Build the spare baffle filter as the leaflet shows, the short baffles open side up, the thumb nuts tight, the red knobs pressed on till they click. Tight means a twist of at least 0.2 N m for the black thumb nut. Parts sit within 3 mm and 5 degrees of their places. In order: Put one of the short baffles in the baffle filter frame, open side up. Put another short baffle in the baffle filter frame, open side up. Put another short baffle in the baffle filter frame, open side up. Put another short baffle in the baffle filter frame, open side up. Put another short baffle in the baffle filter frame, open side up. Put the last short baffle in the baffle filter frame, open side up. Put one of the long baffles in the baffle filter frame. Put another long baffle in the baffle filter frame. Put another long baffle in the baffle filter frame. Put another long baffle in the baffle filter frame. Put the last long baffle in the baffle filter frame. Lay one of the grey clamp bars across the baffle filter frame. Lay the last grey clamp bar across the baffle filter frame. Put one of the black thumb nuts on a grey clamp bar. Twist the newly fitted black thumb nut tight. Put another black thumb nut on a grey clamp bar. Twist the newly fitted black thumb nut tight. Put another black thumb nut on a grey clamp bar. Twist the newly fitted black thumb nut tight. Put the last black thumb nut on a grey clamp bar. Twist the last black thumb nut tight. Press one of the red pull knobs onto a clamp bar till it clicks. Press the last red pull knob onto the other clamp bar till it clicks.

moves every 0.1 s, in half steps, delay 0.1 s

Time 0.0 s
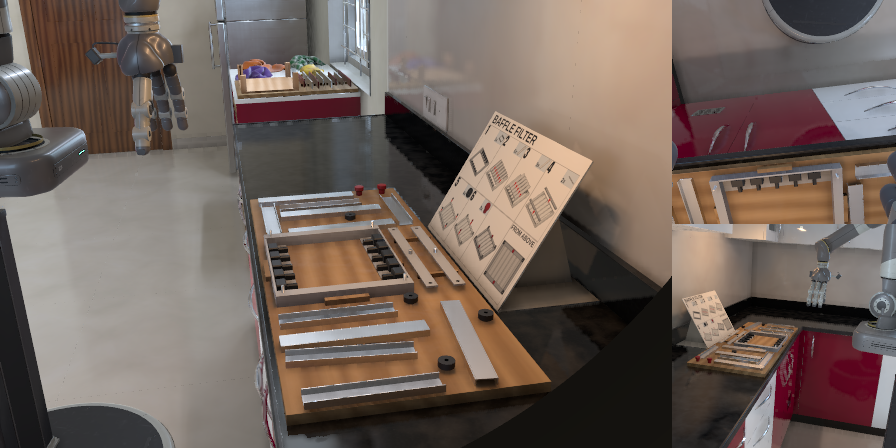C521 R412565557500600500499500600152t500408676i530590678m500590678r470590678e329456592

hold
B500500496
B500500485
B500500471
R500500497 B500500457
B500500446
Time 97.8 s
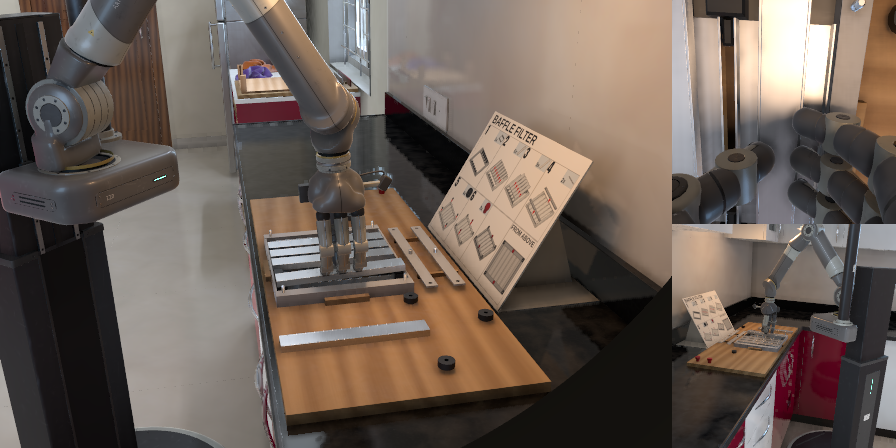C521 R495623538503600501518501402010t500481676i530515678m500515678r470515678e433477547

R503508500499500504500
R504508501
R503506500
R500504500
hold
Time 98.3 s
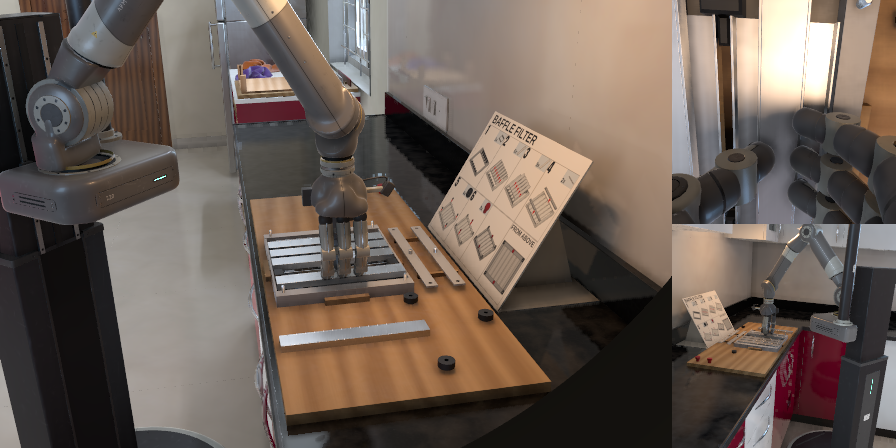C521 R496625538501600501518501402010t500481676i530515678m500515678r470515678e435478548

R500500500499500501500
hold
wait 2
Rt500508497i500497499m500497499r500498499
Rt500502499i500501500m500501500r500501500
Rt500499500i500504500m500504500r500504500
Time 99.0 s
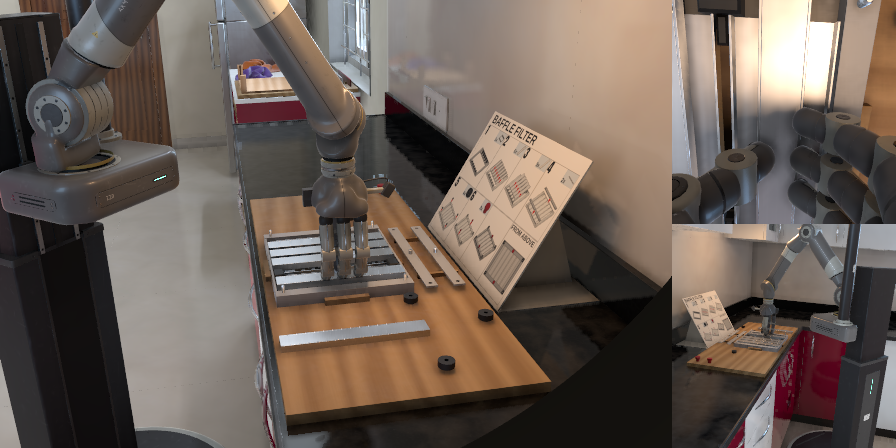C521 R496626538500600500518500402010t500481676i530515678m500515678r470515678e436478548

Rt500498500i500504500m500504500
Rt500497500
Rt500498500
hold
R500498500
R500488500
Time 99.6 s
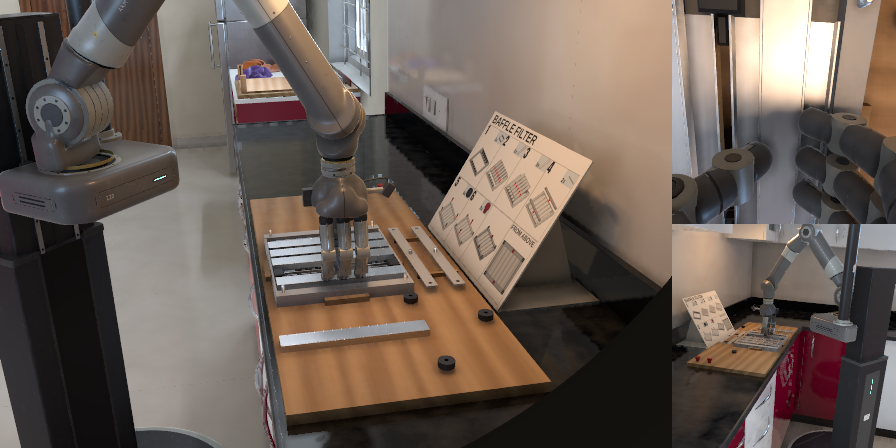C521 R496625538500600500518500402016t500479676i530519678m500519678r470519678e435478548

R500474497
R500458486
R502448466t500498500i500502500m500502500r500502500
R507456432
R511472402
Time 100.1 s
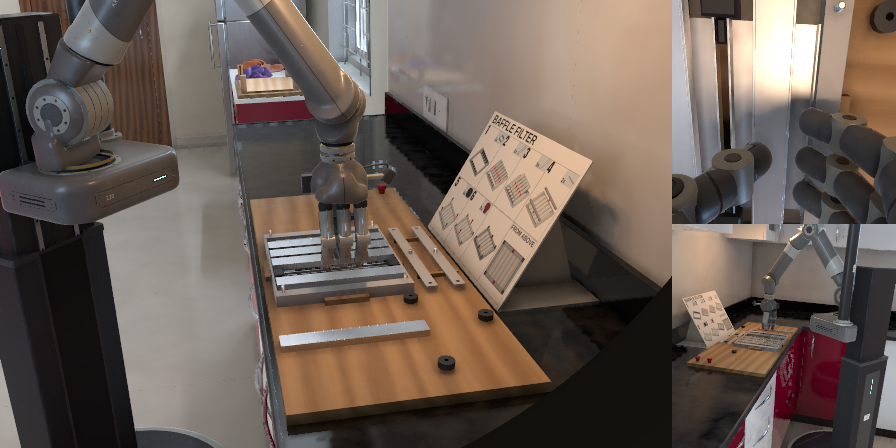C521 R496617534500600500518500402017t500479676i530519678m500519678r470519678e430475548

R514488382
R515496378
R514502385500498500500
R510506395e513528443
R508512414
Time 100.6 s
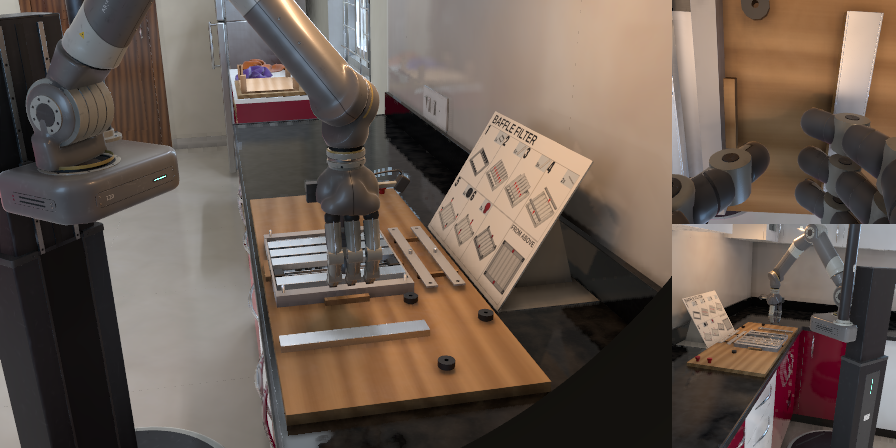C521 R500613504500600500518501402020t500477676i530521678m500521678r470521678e432479535

R507516435
R504518465
R501518487
hold
hold
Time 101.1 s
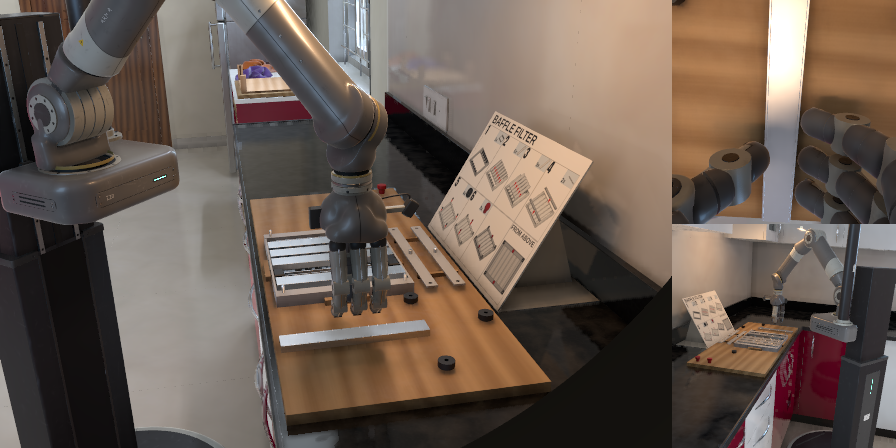C521 R501618489500600500519501402020t500477676i530521678m500521678r470521678e435485526

hold
R500500500
R500504500
R501520501
R501536501500502500500
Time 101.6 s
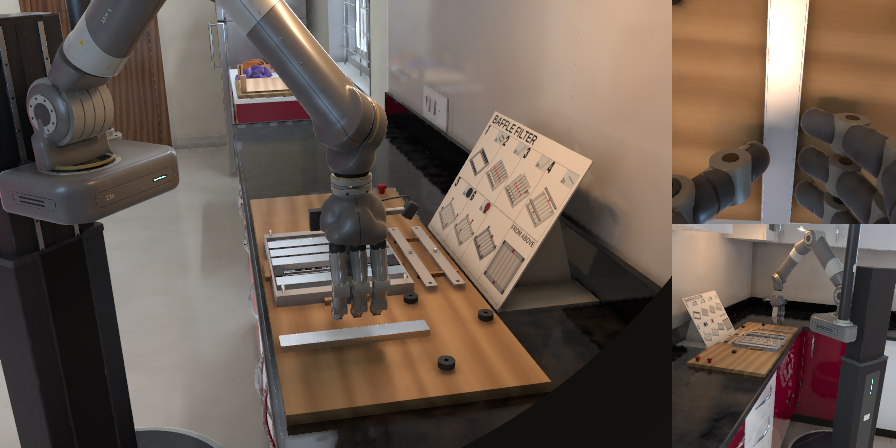C521 R501618489500600500519500402020t500477676i530521678m500521678r470521678e435485526

R503542500
R501538499
R500526500
R499514501
R500506500
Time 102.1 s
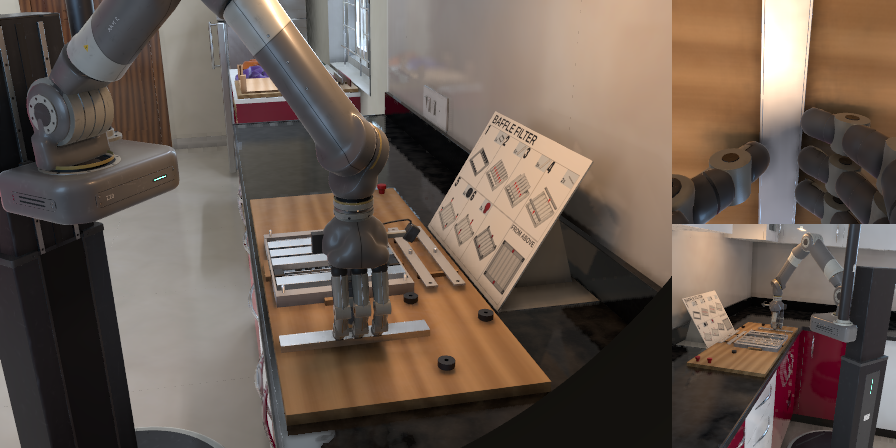C521 R502628489500600500518500402020t500477676i530521678m500521678r470521678e439490524

hold
hold
Rt500505500i500495500m500495500r500496500
Ri500494500m500494500r500495500
Rt500505500
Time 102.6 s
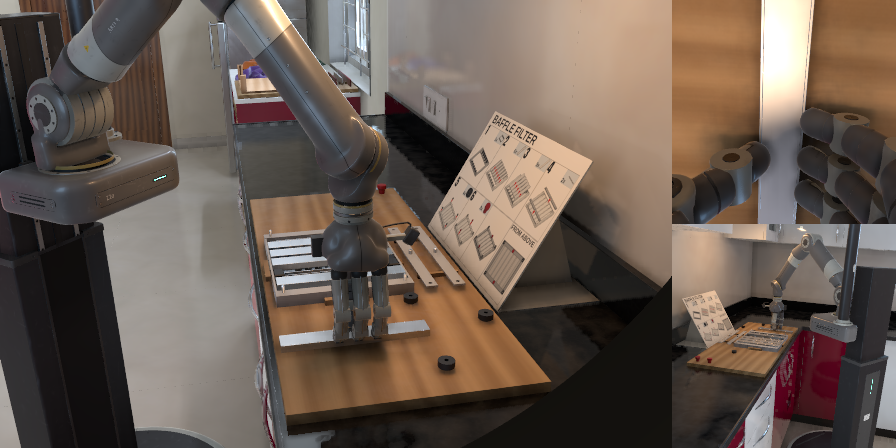C521 R502628489500600500518500402015t500480676i530518678m500518678r470518678e440490524

Rt500505500i500494500m500494500r500495500
Rt500505500i500494500m500494500r500495500
Rt500501500i500499500m500499500r500495500
Rt500504498i500497498m500497498r500499499
Rt500508496i500496497m500496497r500497498
Rt500511495i500494497m500494497r500496497
Rr500495498
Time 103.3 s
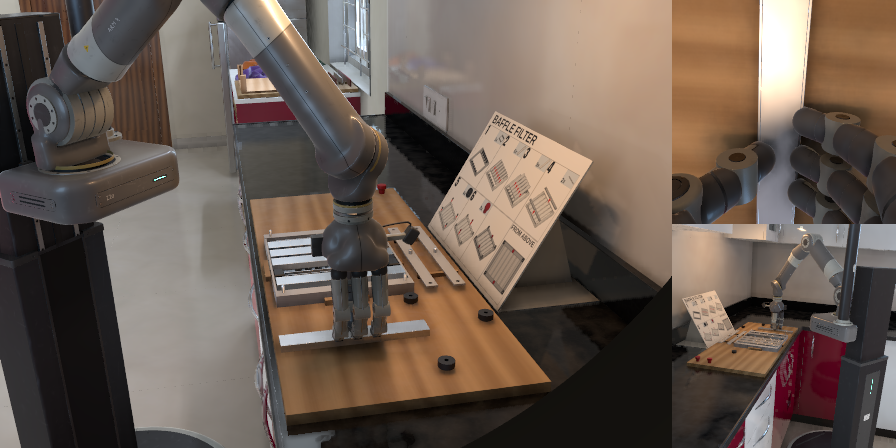C521 R502628489500600500518500402010t500482676i530515678m500515678r470515678e440490524

hold
Rt500511496
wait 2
R500492500
R499480501
R499460504
R497446514
R495442543
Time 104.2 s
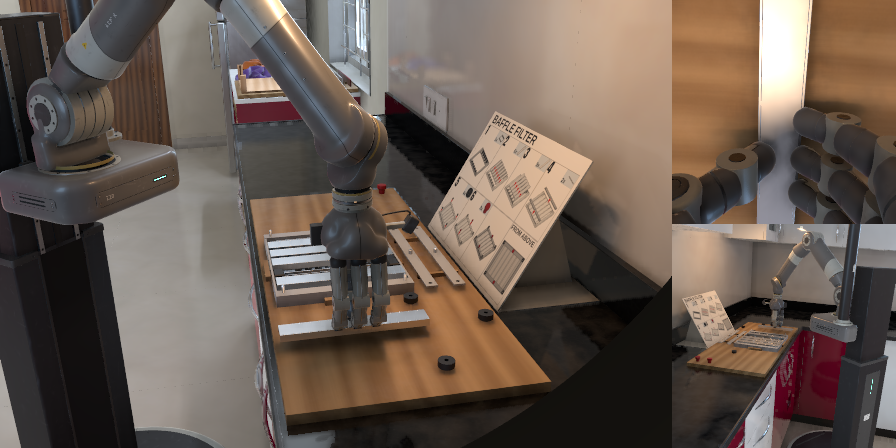C521 R501621491500600500518500402010t500481676i530515678m500515678r470515678e436486526

R493448571500500500500
R490464591500500497500
R487482599
R487494599
R489498601501500499500
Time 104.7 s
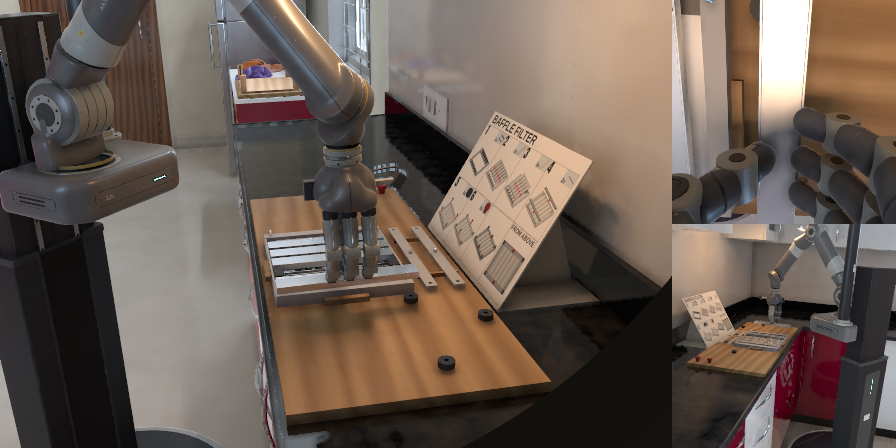C521 R499612512502600500518499402010t500481676i530515678m500515678r470515678e430477537

R488500602
R488502602501500499500
R487508599
R487514591501500499500
R491522572
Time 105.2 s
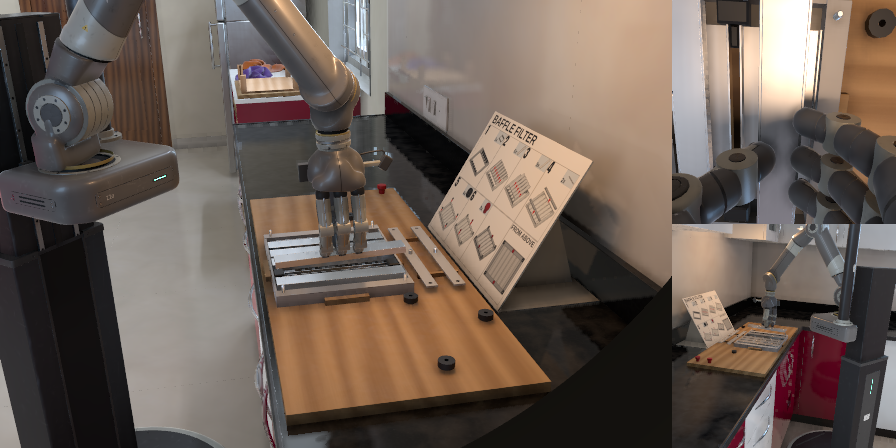C521 R495614540504600500518500402010t500481676i530515678m500515678r470515678e427472549

R494528550
R498528525
R499520507
hold
hold
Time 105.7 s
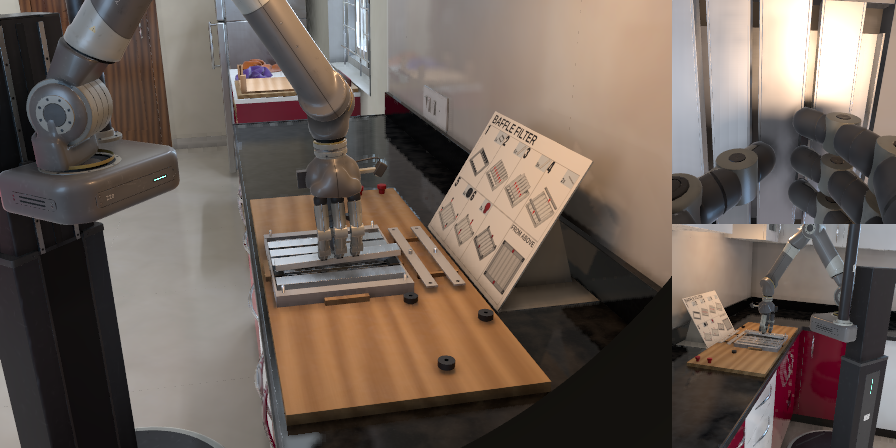C521 R494620549504600501517500402010t500481676i530515678m500515678r470515678e430474554

R500500500
hold
hold
R500504500
R500508500
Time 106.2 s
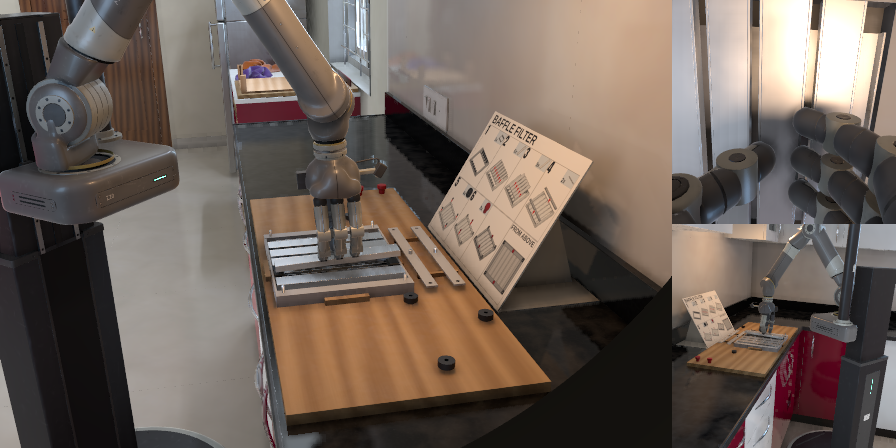C521 R494620549504600501518500402010t500481676i530515678m500515678r470515678e430474553

R500510500
R499510501
R497508500
R496506499500500503500
R496506499
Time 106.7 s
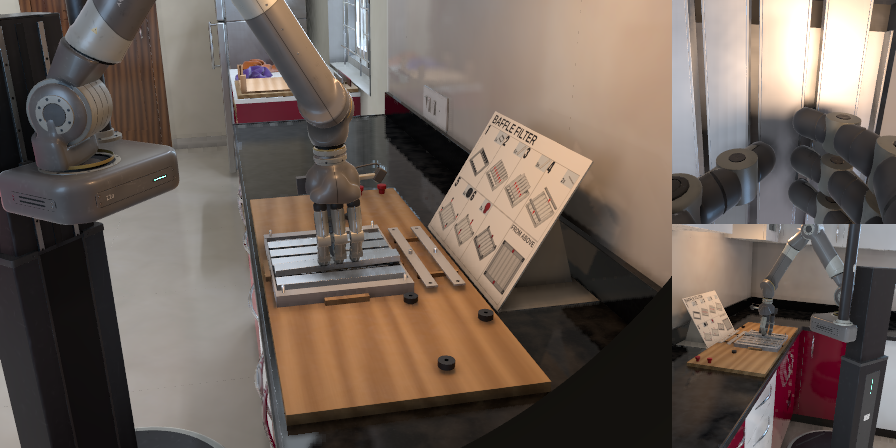C521 R494623549503600501518500402010t500481676i530515678m500515678r470515678e432475553

R500506500499500504500
R503506500
R504508501500500503500
R500506500
R500504500
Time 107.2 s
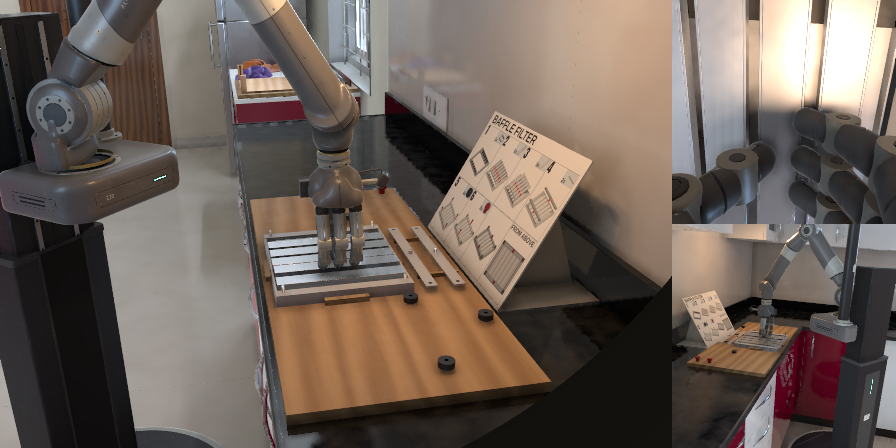C521 R494625549500600500518500402010t500481676i530515678m500515678r470515678e434477554

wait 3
Rt500510496i500494498m500494498r500496498
Rt500505498i500498499m500498499r500499499
Rt500500499i500502499m500502499r500502499
Rt500498500i500504500m500504500r500503500
R500500500t500497500i500504500m500504500r500504501
Rr500502500
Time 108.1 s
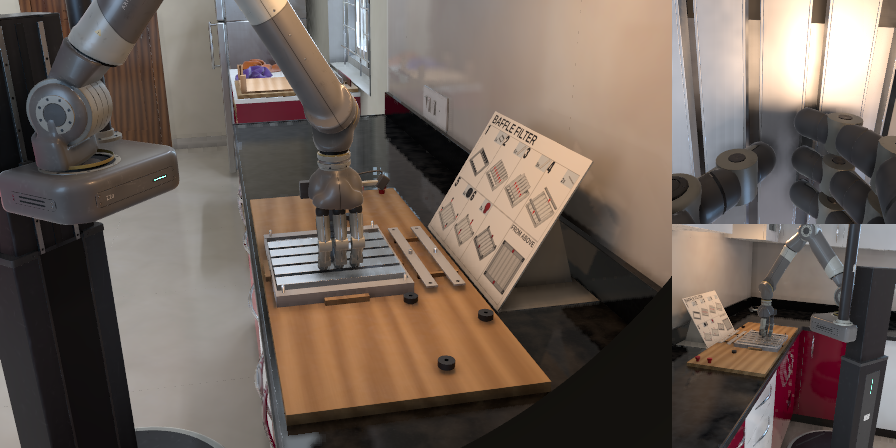C521 R494625549500600500518500402013t500481676i530517678m500517678r470517678e435477554

R500494500i500501500m500501500r500501500
R500482500
R504468501500496500500
R513454504500488500500
R533452509500470500500t500502499i500499500m500499500
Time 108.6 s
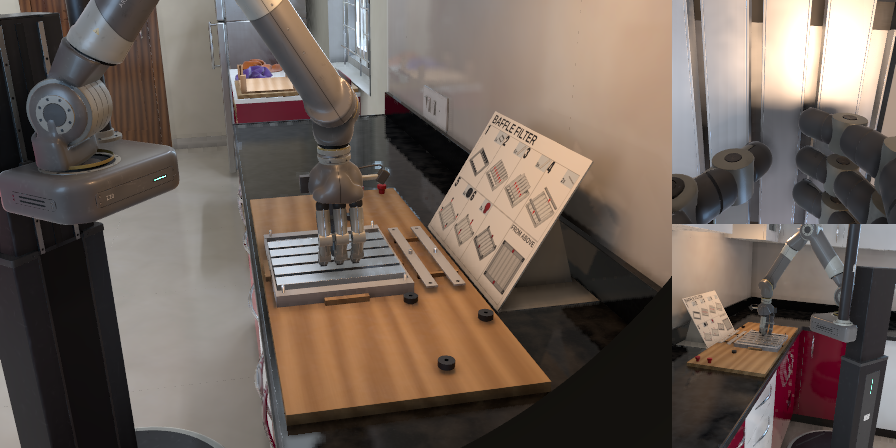C521 R494622549501600500519500402017t500479676i530519678m500519678r470519678e432475554

R555462517499450501500t500505498i500497499m500497499r500498499
R575478523499436501500t500502500i500499500m500499500r500499500
R584492525500428500500t500504499i500498500m500498500r500498500e542534480
R584498525500426500500t500506498i500497499m500497499r500497499
R582498524500428500500t500499500i500499500m500499500r500499500
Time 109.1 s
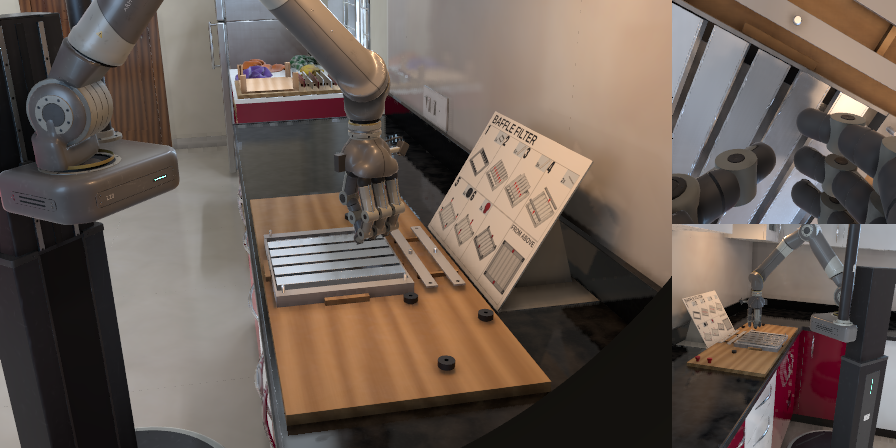C521 R510613554500600500563500422012t500482675i530517678m500518678r470517678e436478552

R582500527500428500500
R582502527500426500500t500496502i500501501r500501501
R580502524501428499500t500498501
R574504521501434499500
R563510519500444497500
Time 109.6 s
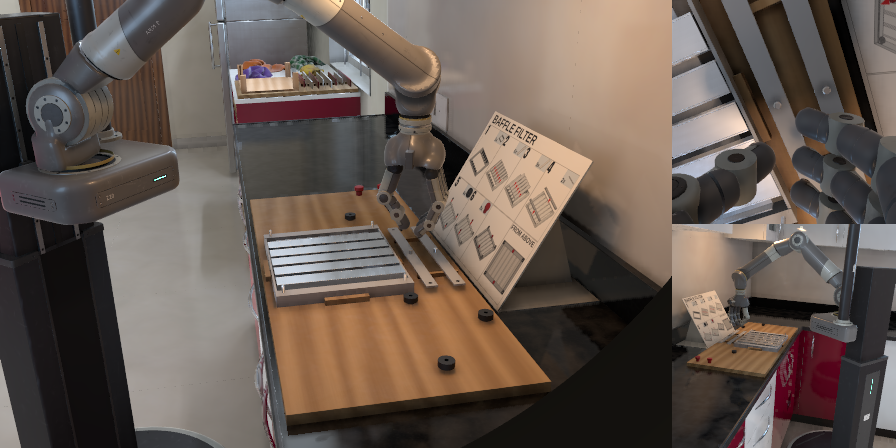C521 R533613561499600500598501481012t500481676i530517678m500516678r470517678e450493549

R550516518500456497500
R533518512501470499500
R516518504500486500500
R506514500499496499500
hold
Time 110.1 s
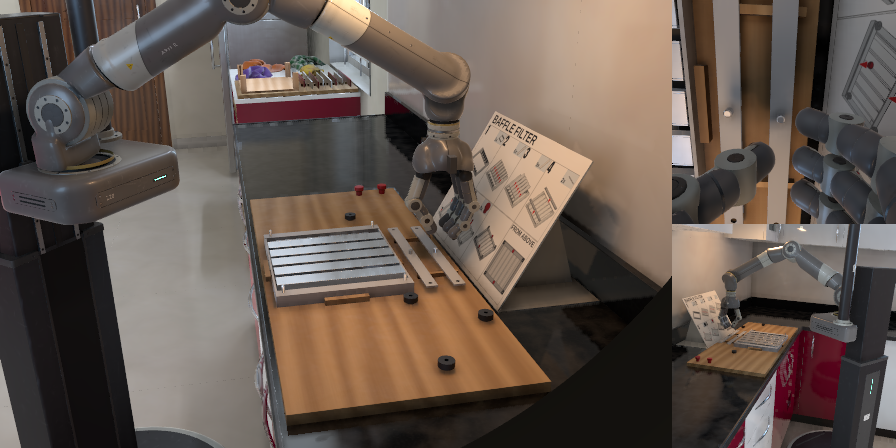C521 R545617565499600500598501517012t500481676i530517678m500516678r470517678e458504549

hold
hold
hold
R497518497
R496536496
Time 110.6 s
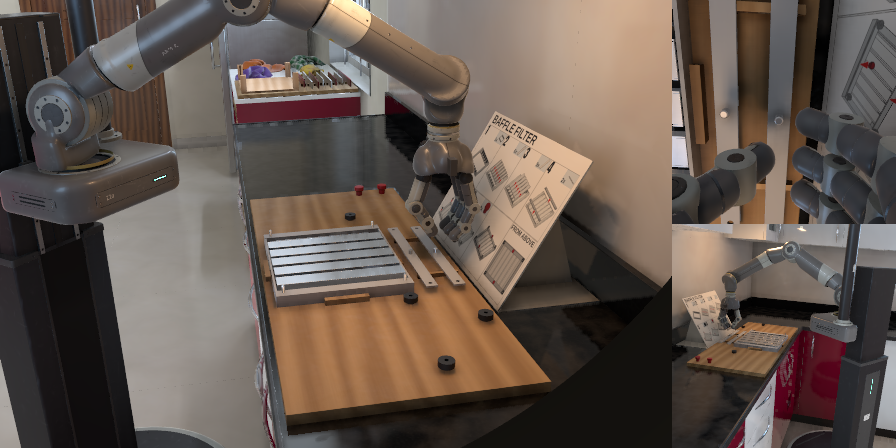C521 R545618565500600500598500518012t500481676i530517678m500516678r470517678e458505549

R497542497
R499536499
R499526499501500499500
R499514499
R500506500
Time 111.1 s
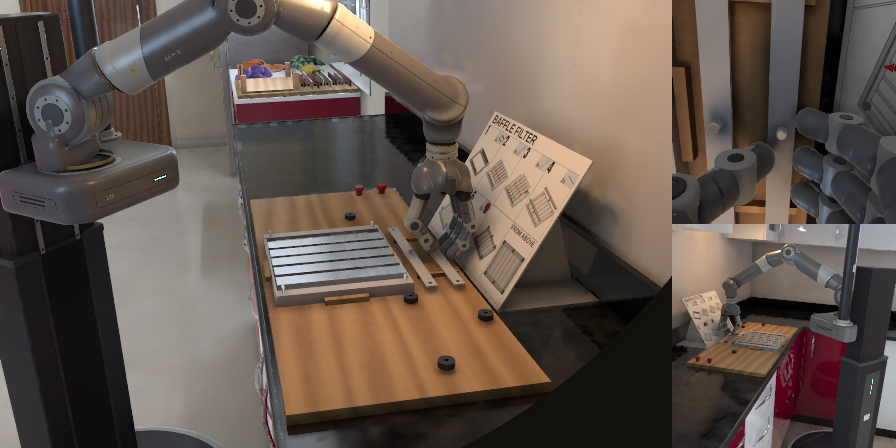C521 R544627564500600500598500518012t500481676i530517678m500516678r470517678e460508549

R500502500
R500502500
Rt500504500i500495500m500496500r500496500
Ri500494500r500495500
Rt500505500i500494500m500495500r500495500
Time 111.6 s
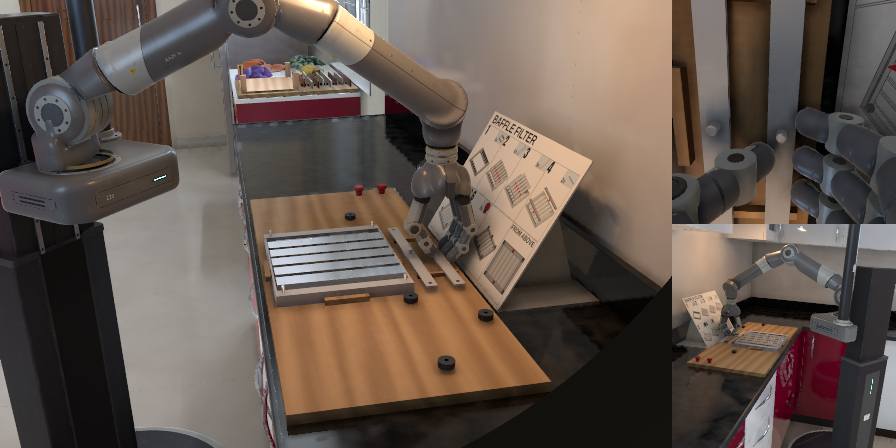C521 R544628564500600500598500518011t500481676i530516678m500516678r470516678e461509549

Rt500505500i500494500m500495500r500495500
Rt500505500i500494499m500495500r500495500
Rt500505500m500495500r500495500
Rt500501500i500498499m500500499r500499500
Rt500507497i500495498m500497498r500497498
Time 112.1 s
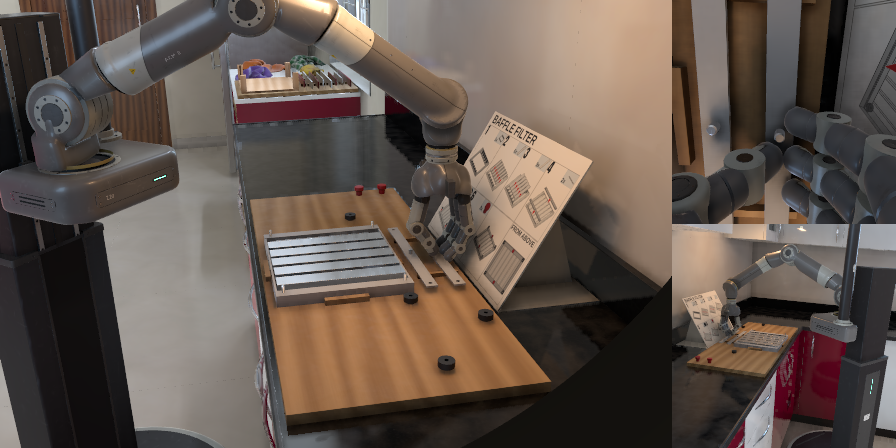C521 R545628564500600500598500518000t500487676i530509679m500509679r470510679e460509548

Rt500514493i500492496m500493496r500493496
Rt500518490i500489495m500490496r500490495
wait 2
R500492500
R499480499m500491496
R496462499
R487448499
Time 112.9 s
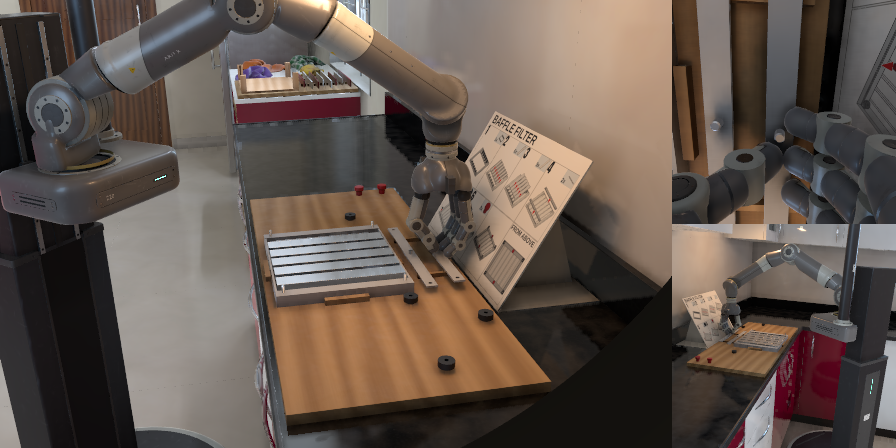C521 R544625564500600500598500518000t500487676i530509678m500509678r470510678e460508548

R462446496
R432456493
R415474490
R412492490
R428510491
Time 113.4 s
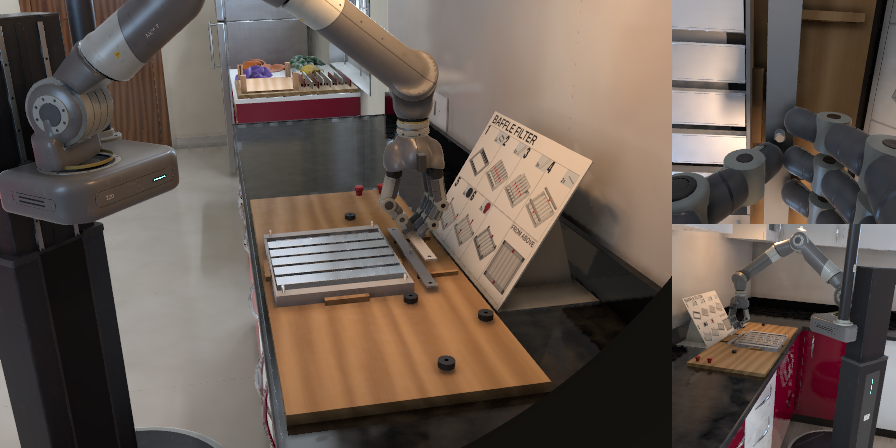C521 R526615562501600500598499518000t500487676i530509678m500509678r470510678e446489546

R446518495501502501500
R472518498
R490516499
hold
R500504500
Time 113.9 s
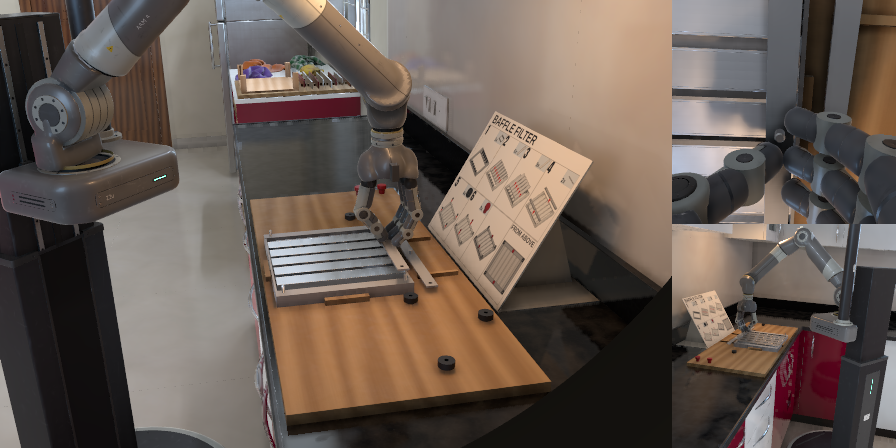C521 R519619562501600501599499517000t500487676i530509678m500509678r470510678e444487545

hold
hold
R503502500
R507506501500498500500
R507506501
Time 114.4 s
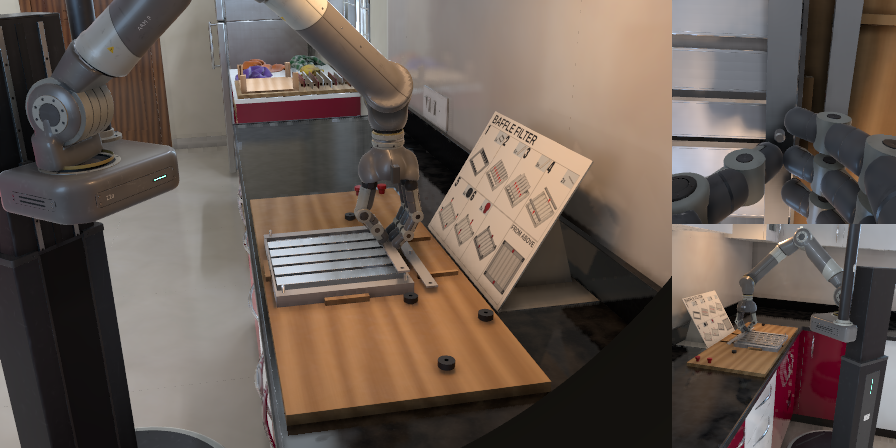C521 R520620562501600501598499517000t500487676i530509678m500509678r470510678e445488545

R506504500
R501504499
R499506499
R500508500
R500508500
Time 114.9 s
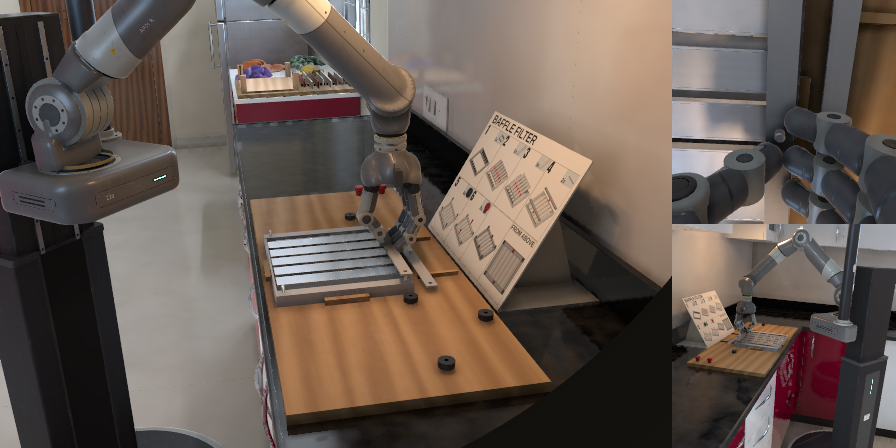C521 R520622562500600501598499518000t500487676i530509678m500509678r470510678e446489545

hold
hold
hold
R500504500
R500510500
R500510500
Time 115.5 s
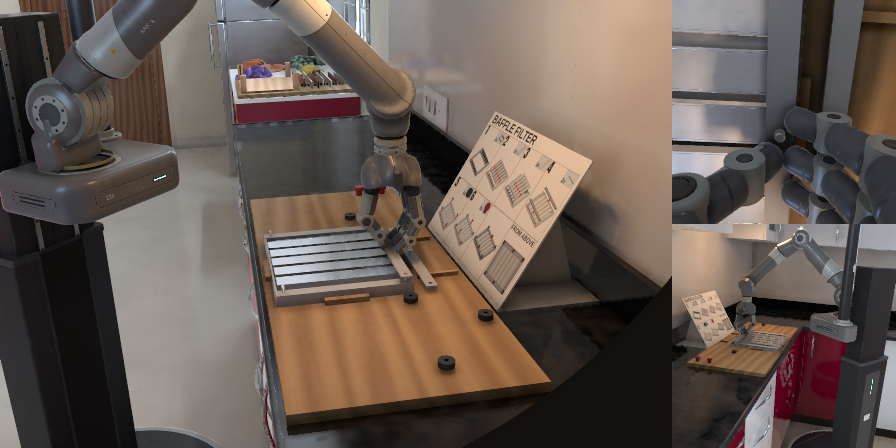C521 R520623562501600501598499518000t500487676i530509678m500509678r470510678e446489545

R500506500
R499504501
hold
hold
hold
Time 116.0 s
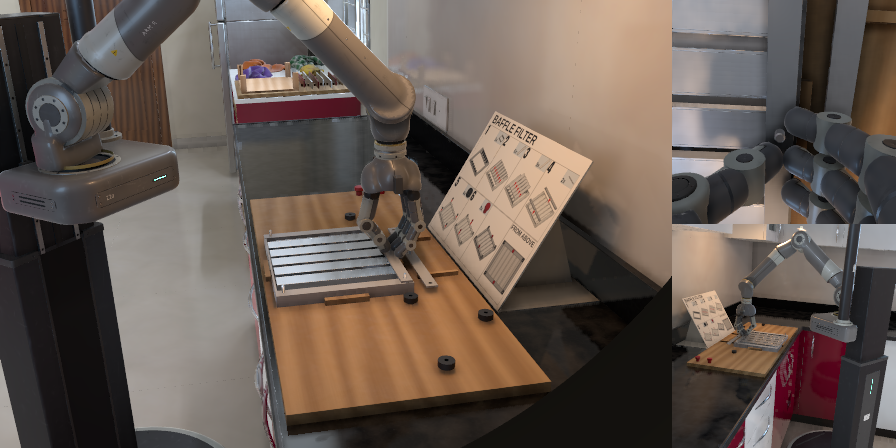C521 R520625562501600501598499518000t500487676i530509678m500509678r470510678e447490545

Rt500516492i500491496m500492497r500492496
Rt500508496i500498498m500498499r500498498
Rt500498499i500505499m500505500r500505500
Rt500494500i500508499m500507500r500507500
Rt500492501i500508500m500508500r500508501
Rt500494501i500505501m500505501r500504501
Rm500502500
Rt500499500
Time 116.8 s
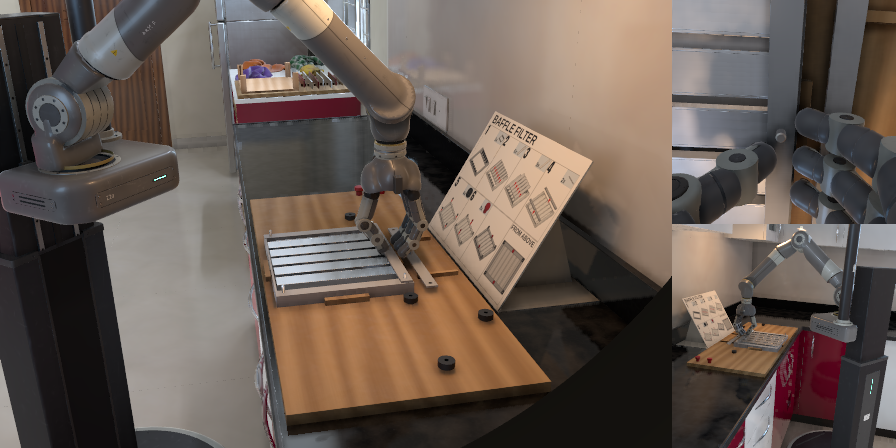C521 R520625562501600501598499518012t500481676i530517678m500517678r470517678e447490545

R499496499
R499486499
R503474500
R507460501
R523458502
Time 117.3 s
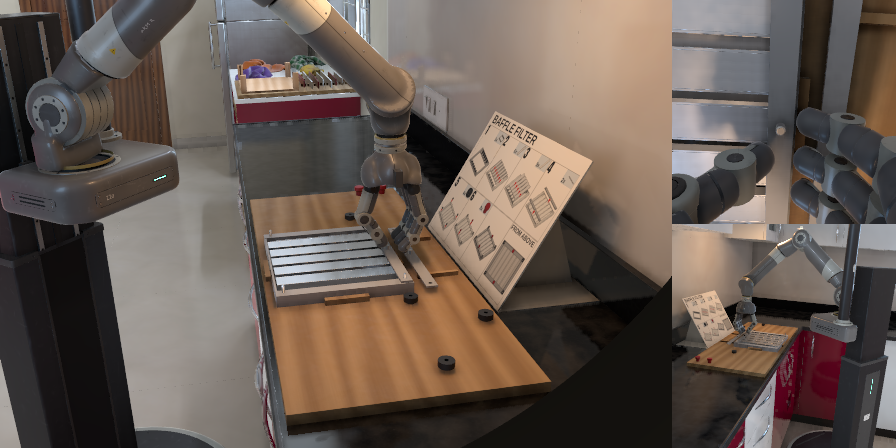C521 R521619562501600501598499518013t500481676i530518678m500517678r470517679e445488545

R543468505
R554486508499500501500
R547506506
R531514505
R514514500
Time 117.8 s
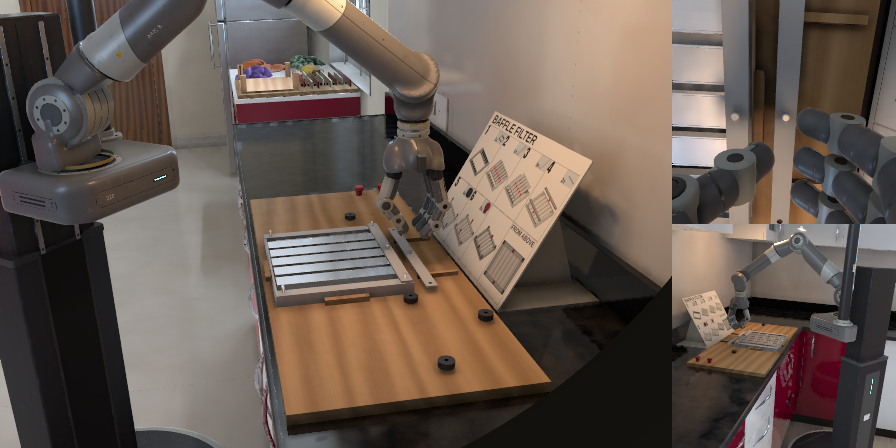C521 R532616563500600500598500518013t500481676i530518678m500517678r470517679e449492547

R503510500
R500504500
hold
hold
R500518500
R500536500e514520491
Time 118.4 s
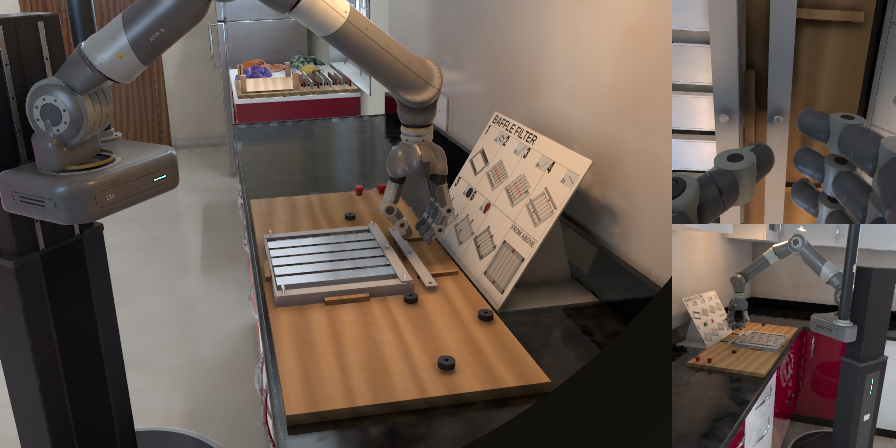C521 R533618563500600500598500518013t500481676i530518678m500517678r470517679e452495547

R501542499
R500538497
R499526499
R500514500
R500506500
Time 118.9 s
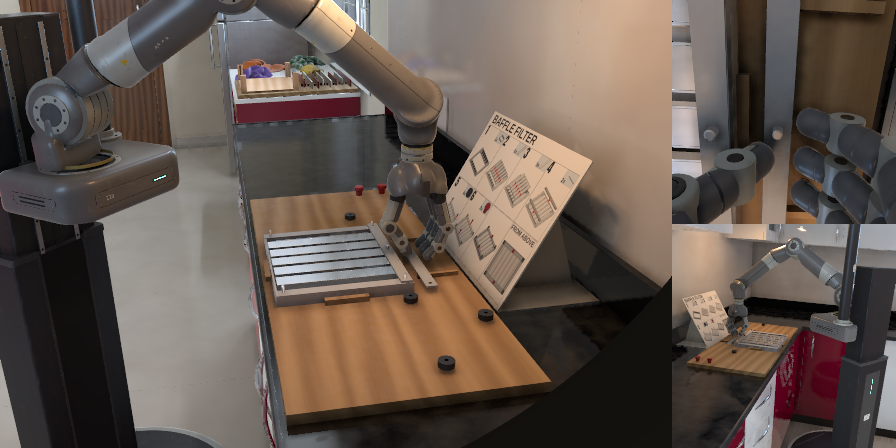C521 R533628563500600500598500518013t500481676i530518678m500517678r470517679e455500546

hold
hold
R500500500t500504500i500495499m500497500r500495499
Ri500495499m500496500r500494499
Rt500505500i500495500r500494500
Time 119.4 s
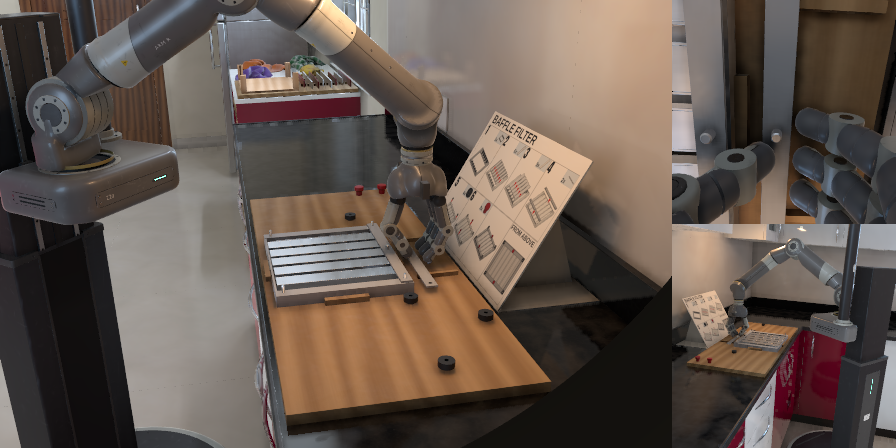C521 R533628563500600500598500518011t500482676i530516678m500516678r470515678e455500546

Rt500505500i500496500m500496500r500495500
Rt500504500i500496500m500496500r500495500
Rt500499500i500495500m500496500
Ri500496500m500496500r500497500
Ri500497500m500496500r500500499
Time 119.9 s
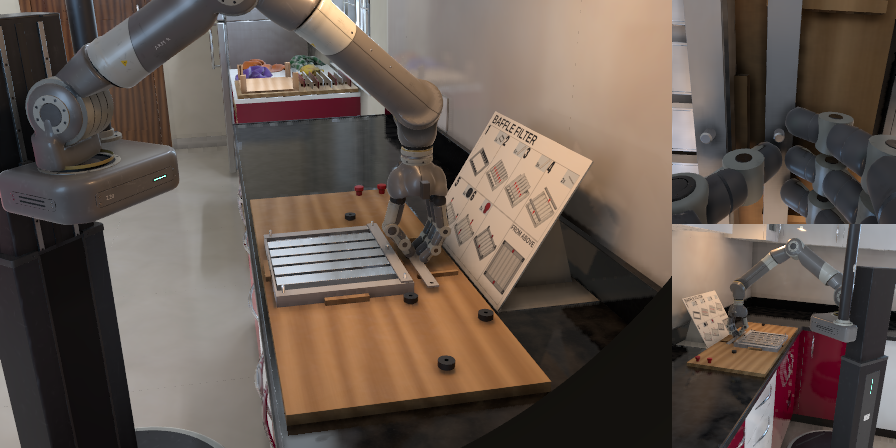C521 R533628563500600500598500518001t500486676i530509678m500510678r470509678e455500546

Rt500507498i500499499m500498499r500497499
Rt500515494i500496497m500496497r500494497
Rt500520491i500492496m500493496r500490496
hold
R500490500
R499478499
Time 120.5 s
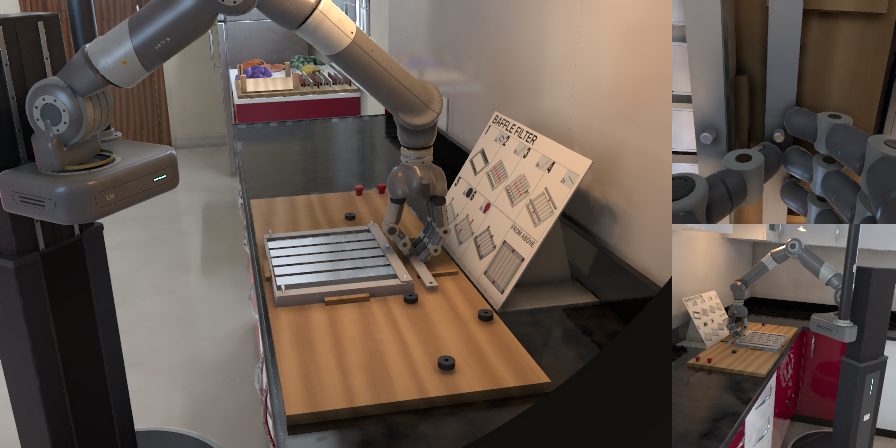C521 R533628563500600500598500518000t500486676i530509678m500509677r470509678e455500546

R491460497
R479448496
R449450492
R418460487
R402476483
